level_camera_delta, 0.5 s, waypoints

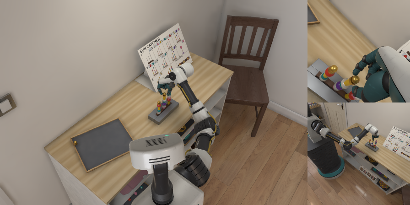R 64 1100 1139, 1 100 0, -86 1 51, 9, tips 9 30 124, 22 63 125, 7 44 70, -9 40 63, -21 40 56. Base. Camera 2063, 0 72 70, 100 0 0

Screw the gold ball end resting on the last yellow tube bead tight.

R500500500500500500491t502515498i501484497m500500499r500500500l500500500 B500500500
